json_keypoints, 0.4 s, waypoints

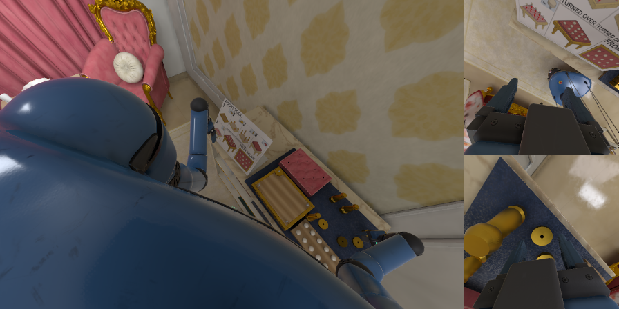R 446 -507 60, 0 0 -100, -82 -57 0, 66. L 427 447 230, 0 0 -100, 0 -100 0, 94. Base. Camera 84 37 945, 40 28 -87, 57 -82 0
{"right": {"points": [446.0, -507.4, 179.9, 481.3, -482.9, 59.9, 410.9, -531.9, 59.9]}, "left": {"points": [427.3, 447.2, 349.7, 427.6, 390.4, 229.6, 427.4, 504.4, 229.8]}, "base": [0.0, 0.0, 0.000]}

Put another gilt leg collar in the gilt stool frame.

{"right": {"points": [445.7, -507.0, 145.5, 481.0, -482.6, 25.6, 410.6, -531.6, 25.5]}, "left": {"points": [427.5, 447.6, 349.5, 427.8, 390.6, 229.5, 427.6, 504.6, 229.5]}}
